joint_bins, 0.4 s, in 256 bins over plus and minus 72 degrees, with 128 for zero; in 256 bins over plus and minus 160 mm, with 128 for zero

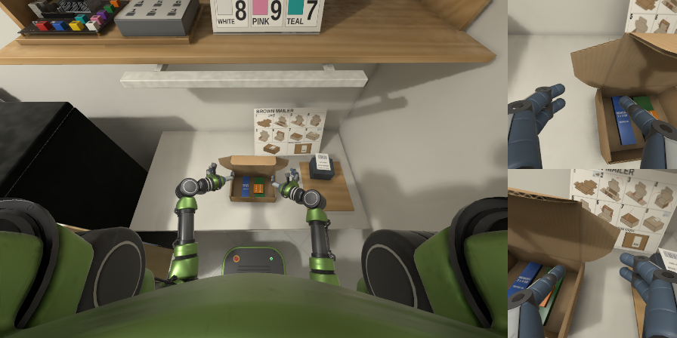R joints 3 -22 116 53 -62 35, 495 -146 178, 86 8 -50, 20 -96 19, 79, tips 0 -49 145, 12 47 146, -12 47 147. L joints 7 -16 115 55 -73 50, 510 155 177, 75 -14 -65, -17 -99 1, 79, tips 0 49 145, 12 -47 147, -12 -47 146. Torso joints 735. Base. Head 0 60. Camera 98 0 924, 50 0 -87, 0 -100 0

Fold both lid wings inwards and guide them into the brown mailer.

132 137 120 138 124 134 159 128 128 128 128 128 128 128 128 128 129 132 120 136 132 114 159 128 128 128 128 128 128 128 128 128 128 128 128 128 128 128
